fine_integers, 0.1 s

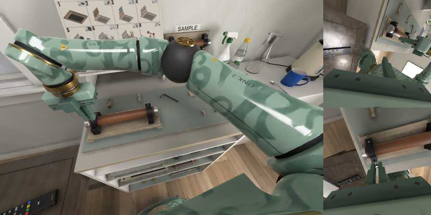R 473 122 126, 0 0 -100, -12 -99 0, 8. L 417 326 184, 0 -62 -79, 0 -79 62, 30. Base. Head -20 49. Camera 170 -26 444, 61 -22 -76, -34 -94 0
47269,12248,12557,31307,-1944,-16,847,41748,32644,18442,24789,-18,-46,3019,0,0,0,-3518,8621

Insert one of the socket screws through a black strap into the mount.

47095,13417,10502,31372,-1933,67,49,41773,32593,18437,24782,-14,-49,3019,-3,-9,-2,-3515,8620
